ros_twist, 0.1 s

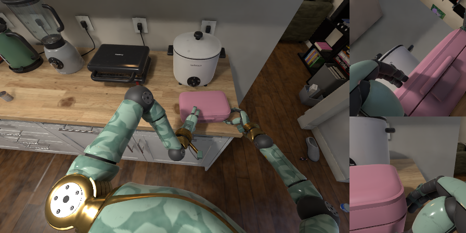R 545 -66 32, 22 74 -64, 98 -14 16, 42, tips 12 12 105, 17 67 105, 4 66 105. L 449 69 58, 64 1 -77, -77 -2 -64, 73, tips 13 0 104, 17 -85 104, 3 -85 104. Camera 114 22 582, 51 21 -83, 38 -93 0

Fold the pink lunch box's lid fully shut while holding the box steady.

right_twist: {linear: {x: 0.000, y: 0.000, z: 0.000}, angular: {x: 0.00, y: 0.00, z: 0.00}}
right_gripper: {position: 0.042}
right_thumb: {thumb_x: 0.011, thumb_y: 0.000, thumb_z: -0.001}
right_index: {index_x: 0.000, index_y: 0.000, index_z: 0.000}
right_middle: {middle_x: 0.000, middle_y: 0.000, middle_z: 0.000}
left_twist: {linear: {x: 0.000, y: 0.000, z: 0.000}, angular: {x: 0.00, y: 0.00, z: 0.00}}
left_gripper: {position: 0.057}
left_thumb: {thumb_x: 0.000, thumb_y: 0.000, thumb_z: 0.000}
left_index: {index_x: -0.001, index_y: 0.012, index_z: 0.010}
left_middle: {middle_x: -0.001, middle_y: 0.011, middle_z: 0.010}
